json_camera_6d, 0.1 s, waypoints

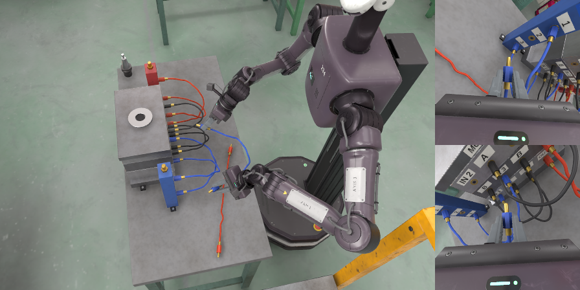R -49 -76 1387, -60 60 53, 20 -53 83, 16. L 1 159 1299, -71 27 65, -44 -89 -10, 16. Base. Camera 1348, 1 -53 -85
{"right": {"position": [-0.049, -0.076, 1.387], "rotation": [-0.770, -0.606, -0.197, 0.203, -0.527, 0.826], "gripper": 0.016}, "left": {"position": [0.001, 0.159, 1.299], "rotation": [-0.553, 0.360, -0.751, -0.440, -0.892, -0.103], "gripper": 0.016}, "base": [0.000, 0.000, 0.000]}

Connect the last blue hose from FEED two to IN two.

{"right": {"position": [-0.087, -0.043, 1.371], "rotation": [-0.878, -0.387, -0.281, -0.038, -0.528, 0.848], "gripper": 0.000}, "left": {"position": [-0.044, 0.172, 1.305], "rotation": [-0.730, 0.300, -0.614, -0.240, -0.954, -0.181], "gripper": 0.000}, "base": [0.000, 0.001, 0.000]}
